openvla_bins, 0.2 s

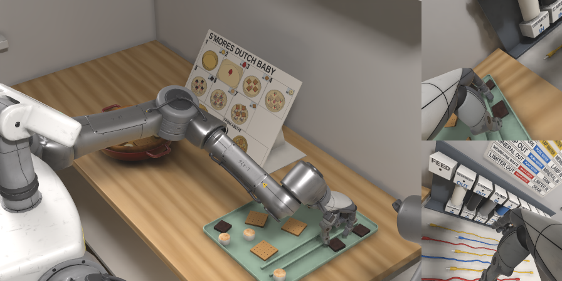R 449 272 1223, 1 82 57, 97 -15 19, 104, tips 9 -10 133, 25 112 135, 7 113 135, -11 113 131. L 308 233 1633, 1 82 57, -84 31 -44, 26, tips 14 -22 134, 17 -81 135, 7 -47 80, -11 -43 71. Base. Camera 1163, -1 -82 -57

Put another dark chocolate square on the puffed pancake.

128 128 128 128 128 128 255 128 128 128 128 128 128 128 128 128 128 128 128 129 136 133 128 127 126 64 128 128 128 128 128 128 128 128 128 128 128 128 128 128 128
